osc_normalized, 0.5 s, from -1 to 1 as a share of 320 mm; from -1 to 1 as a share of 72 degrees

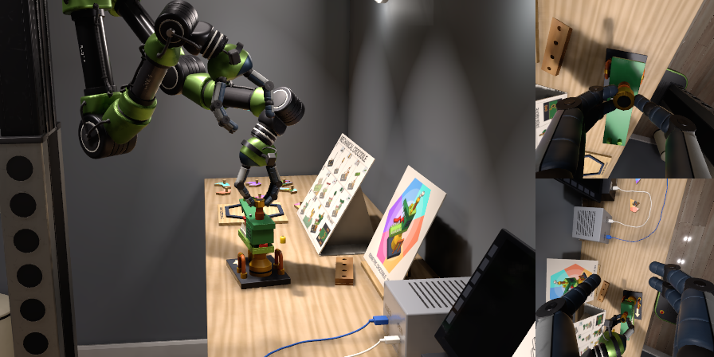R 424 -465 444, 33 -23 -92, -93 -26 -27, 65, tips 0 -42 145, 12 41 147, -12 41 146. L 458 -206 206, 0 0 -100, -97 -24 0, 20, tips 0 19 145, 12 -17 146, -12 -17 146. Base. Camera 327 -1887 650, 9 97 -23, 100 -9 -1

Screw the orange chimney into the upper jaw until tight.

[0.000, 0.000, 0.000, 0.000, 0.000, 0.000, -0.04, 0.000, 0.000, 0.000, 0.000, 0.000, 0.000, 0.000, 0.000, 0.000, 0.002, -0.004, -0.002, 0.003, -0.001, 0.484, 0.59, 0.000, 0.059, 0.021, 0.000, -0.047, 0.013, 0.000, -0.048, 0.014, 0.000, 0.000, 0.000]
